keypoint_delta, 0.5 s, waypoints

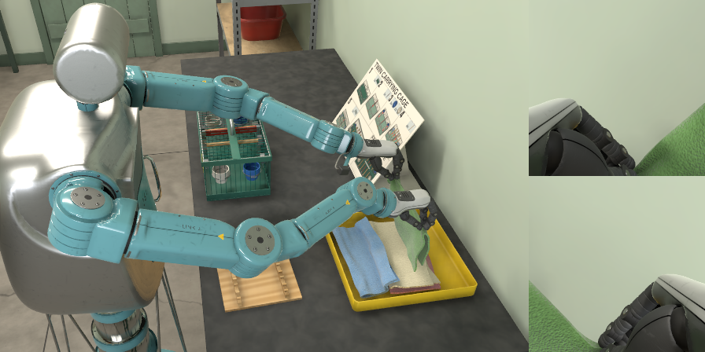R 368 839 927, 46 88 9, 87 -47 17, 0, tips 14 37 124, 21 49 125, 5 48 125. L 337 841 1120, 46 88 6, -88 47 -11, 0, tips 16 -38 125, 22 -51 126, 5 -50 125. Base. Camera 1855, 0 60 80, 100 1 0

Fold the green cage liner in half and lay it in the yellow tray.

R500500500t506535483i497476487m500490493 L501499501498501498498501498t503465482i497524487m500512493 B500501500
